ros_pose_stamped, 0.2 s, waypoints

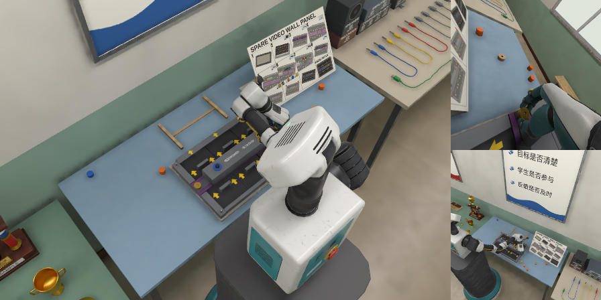R 434 -454 54, 0 1 -100, -74 -68 0, 17, tips 15 30 124, 24 63 125, 5 63 125, -10 43 56, -22 42 51. Base. Camera -202 369 1367, 43 -37 -82, -66 -75 -1
pose: {position: {x: 0.4343, y: -0.4537, z: 0.0540}, orientation: {x: -0.916, y: 0.402, z: 0.003, w: 0.003}}
gripper: {position: 0.0175}
thumb: {thumb_x: 0.0145, thumb_y: 0.0304, thumb_z: 0.1239}
index: {index_x: 0.0237, index_y: 0.0627, index_z: 0.1251}
middle: {middle_x: 0.0055, middle_y: 0.0631, middle_z: 0.1247}
ring: {ring_x: -0.0101, ring_y: 0.0425, ring_z: 0.0560}
little: {little_x: -0.0220, little_y: 0.0420, little_z: 0.0506}
base: {forward: 0.0000, left: 0.0000, turn_left: 0.000}

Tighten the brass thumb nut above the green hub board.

pose: {position: {x: 0.4338, y: -0.4536, z: 0.0538}, orientation: {x: -0.943, y: 0.333, z: 0.004, w: 0.003}}
gripper: {position: 0.0184}
thumb: {thumb_x: 0.0146, thumb_y: 0.0283, thumb_z: 0.1240}
index: {index_x: 0.0248, index_y: 0.0637, index_z: 0.1251}
middle: {middle_x: 0.0055, middle_y: 0.0646, middle_z: 0.1247}
ring: {ring_x: -0.0101, ring_y: 0.0422, ring_z: 0.0561}
little: {little_x: -0.0215, little_y: 0.0417, little_z: 0.0508}
base: {forward: 0.0001, left: 0.0001, turn_left: 0.000}
